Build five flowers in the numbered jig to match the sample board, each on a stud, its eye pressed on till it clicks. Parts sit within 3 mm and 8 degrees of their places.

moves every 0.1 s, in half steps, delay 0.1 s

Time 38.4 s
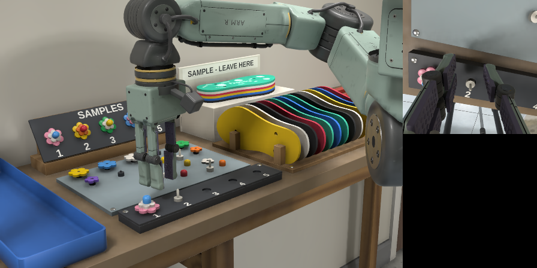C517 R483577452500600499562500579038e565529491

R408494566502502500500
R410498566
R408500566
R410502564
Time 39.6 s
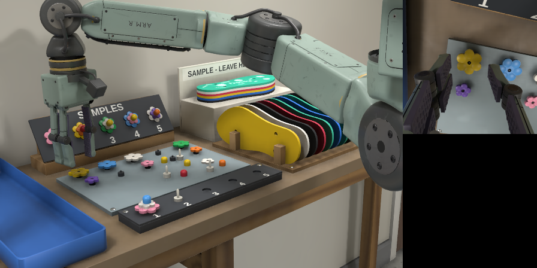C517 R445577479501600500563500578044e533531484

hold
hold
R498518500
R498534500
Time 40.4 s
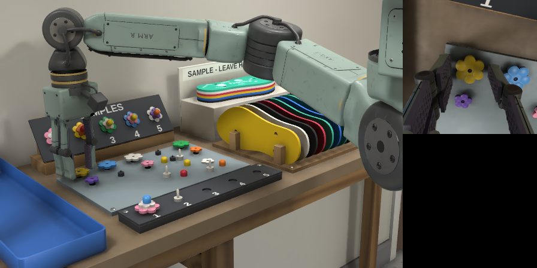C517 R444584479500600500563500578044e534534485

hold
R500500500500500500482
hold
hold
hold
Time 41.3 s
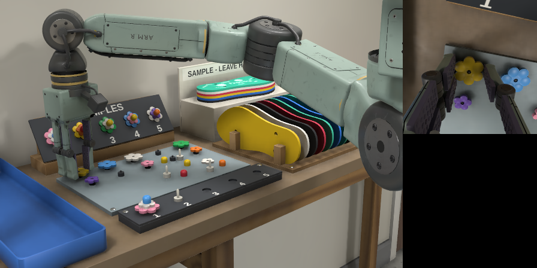C517 R444584480500600500563500578033e534534485

R500498500
R500486500
R504472498
R523464484500502500500
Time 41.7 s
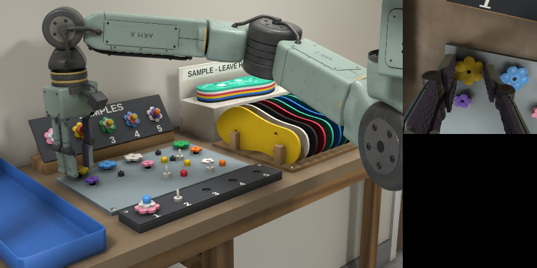C517 R444582480500600500563500578033e534534485

R544464469500506500500
R565474456500508500500
R579484447500510498500
R588490440498510498500
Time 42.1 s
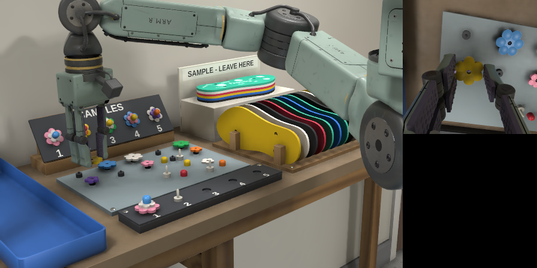C517 R454576473499600501566500575033e541530486

R588492438498510498500
R588496440498510498500
R586500440498510498500
R585502442498510498500
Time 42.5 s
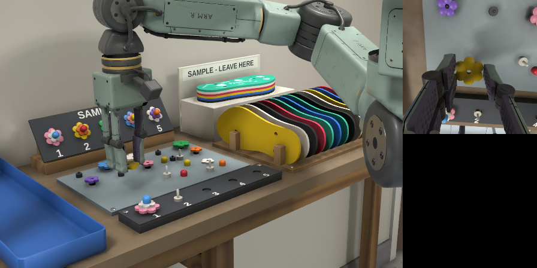C517 R472574461499600501572500570033e555527489

R581504445498510498500
R563504458498508498500
R546506469498506498500
R523504483
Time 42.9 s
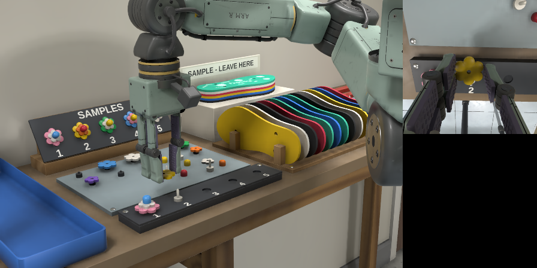C517 R487575451499600501576500565033e567527490

hold
R500502498
hold
R502500498
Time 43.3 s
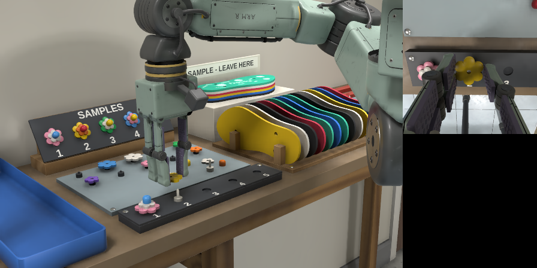C517 R489576449500600500576500564033e569527490

R507502492
R513504485
R513508485
R511512487
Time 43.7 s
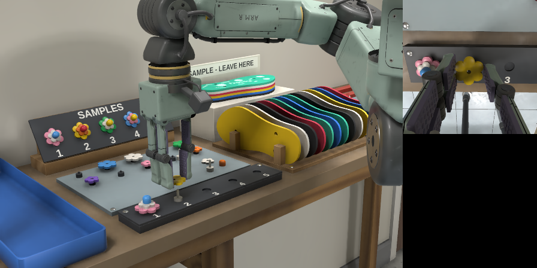C517 R491576447500600500576500564033e569527490

R506514494
R502516498
R500522500
R500528500e504504502
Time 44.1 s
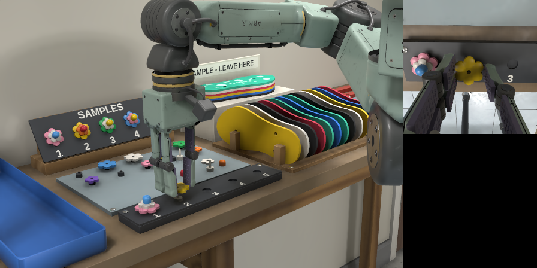C517 R492579446500600500577500564033e570528490

R500520500e502500500
hold
hold
hold
R500502500500500500510
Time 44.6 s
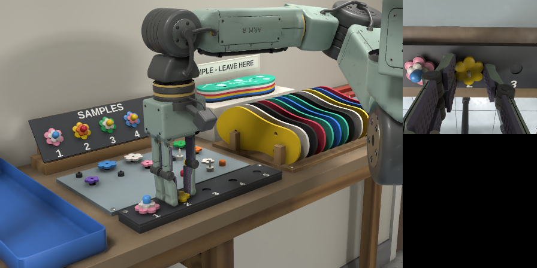C517 R492582446500600500577500564033e570528491

R500502500500500500508
hold
hold
R500490500
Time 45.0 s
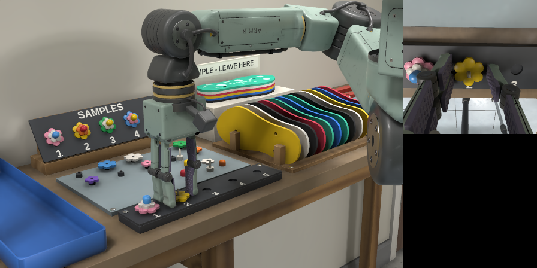C517 R492583446500600500577500564041e570528491

R500476500
R501470516500500500492
R505472542
R506478570
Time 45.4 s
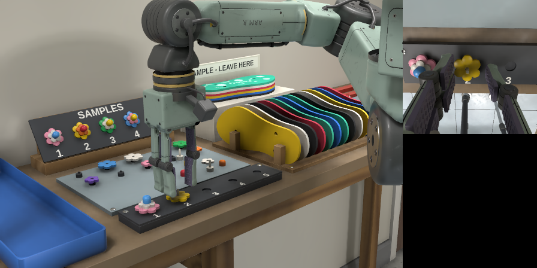C517 R492578448500600500576500564035e571527490

R510484588
R510492598
R510496602
R511498604
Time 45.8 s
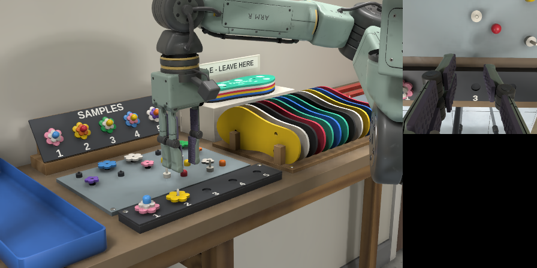C517 R494575466500600499576501564033e579529490

R510498602e531482490
R510500600e525474488
R512500601e518488493
R510504600
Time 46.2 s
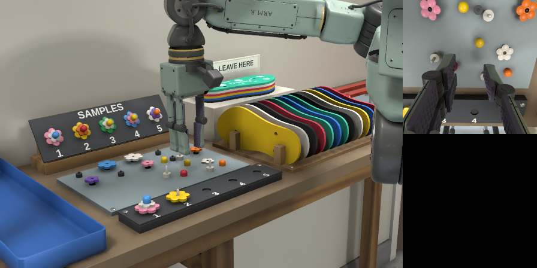C517 R496575487500600499576501564033e585528489

R510508594
R507508580
R506510562
R502508538
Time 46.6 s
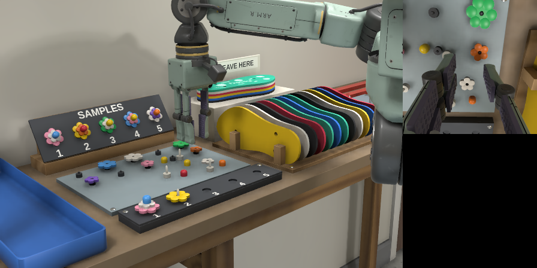C517 R498577505500600499577501564033e586531489

R501504516
hold
hold
R500518500
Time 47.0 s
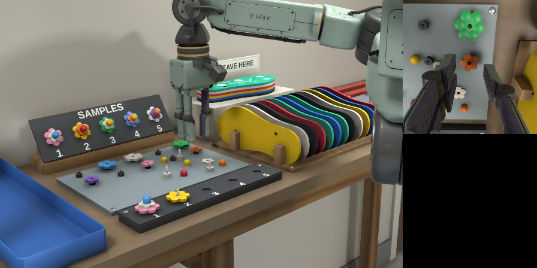C517 R498577508500600500576501564033e586531490

R500534500
R500536500
R500522500
R500510500
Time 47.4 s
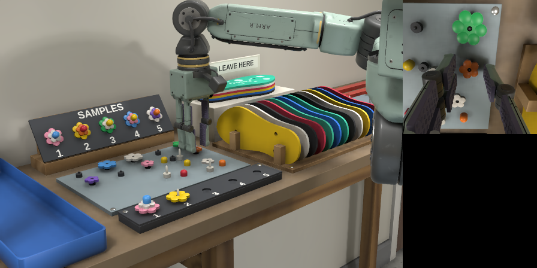C517 R498583508500600500577500564033e586534490

R500504500
hold
R500500500500500500483
hold
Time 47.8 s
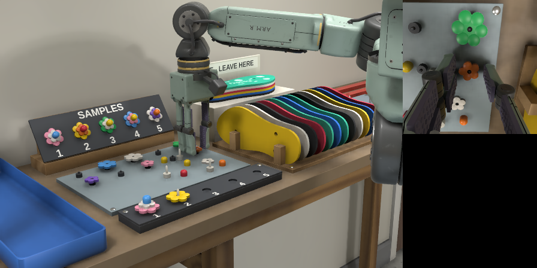C517 R498584508500600500576500564033e586534490

hold
hold
hold
hold
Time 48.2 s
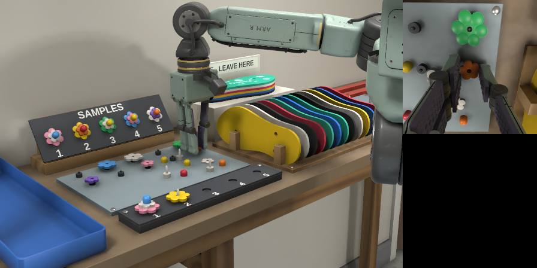C517 R499584508500600500577500564022e586534490

R500492500500500500493
R500478500500500500504
R499468486500504500500
R496466462500508500500
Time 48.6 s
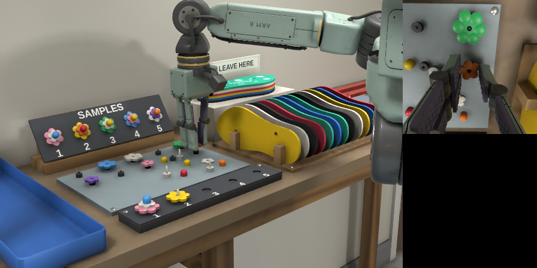C517 R499581508500600500577500564021e586534490

R492472438500510500500
R489480419500512500500
R488486405500514500500
R488490403500514500500
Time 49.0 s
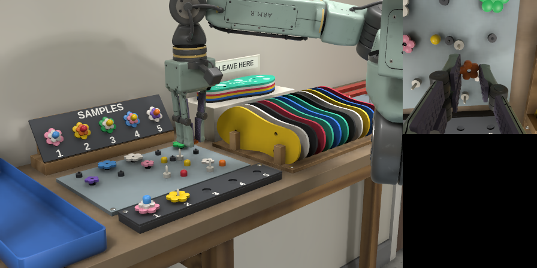C517 R497576494500600501581500558021e586529489

R488494403498514500500
R488496401498514500500
R488498401498514500500
R488500403498514500500
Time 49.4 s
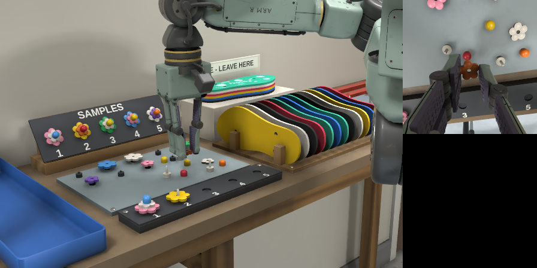C517 R494574474500600501587500549021e583525488

R488502405498514500500
R486502407498514500500
R489504421498512500500
R492506440498508500500
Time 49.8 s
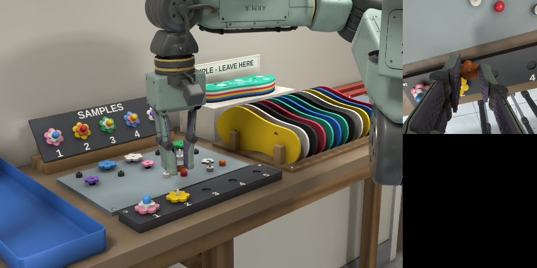C517 R492575455500600501591500540021e577520487

R495506460498506500500e478504503
Re486510505
hold
hold
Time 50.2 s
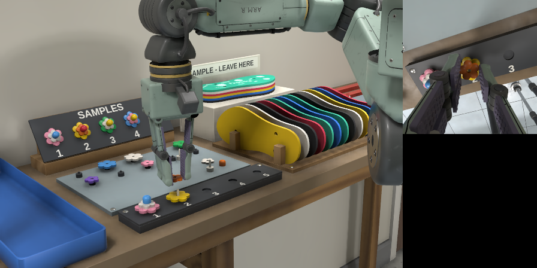C517 R491576448500600500593500537021e572520488

R500500500
R502502494500492500500
R507508486500480500500
R509514483500480500500
R505518490500488500500
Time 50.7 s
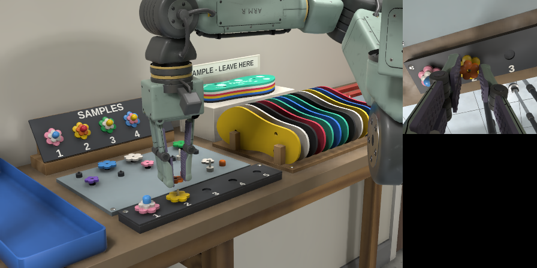C517 R492576447500600500590500543021e572521488

R500520498
R498520500
R500516500
hold
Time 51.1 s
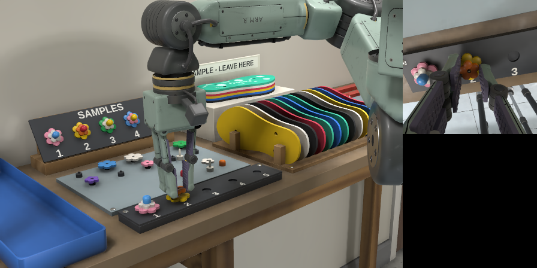C517 R492580446500600500588500547021e571523489

hold
hold
R500500500500500500510
R500500500500500500508
